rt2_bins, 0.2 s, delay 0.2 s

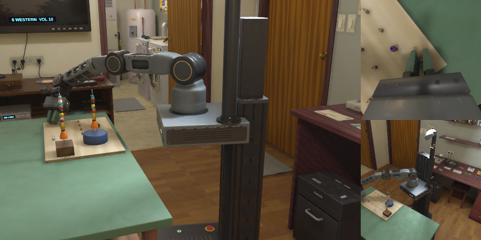R 632 -223 34, 21 63 -74, 95 -31 0, 12. Base. Camera 289 1415 516, -13 -95 -29, -99 14 0

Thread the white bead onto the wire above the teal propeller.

0 127 129 144 128 128 132 228 128 128 128
